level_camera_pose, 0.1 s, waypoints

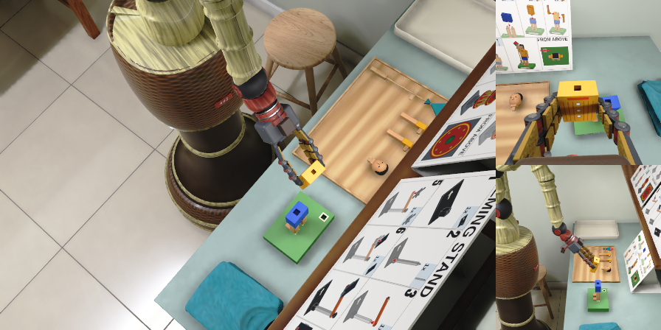R -12 1315 572, 42 75 -50, -70 -8 -71, 57. Base. Camera 1541, -11 91 41, 99 12 0
R497829393542575450430492429057 B500500500

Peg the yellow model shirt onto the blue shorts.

R490824381554561442430494429047 B501500500
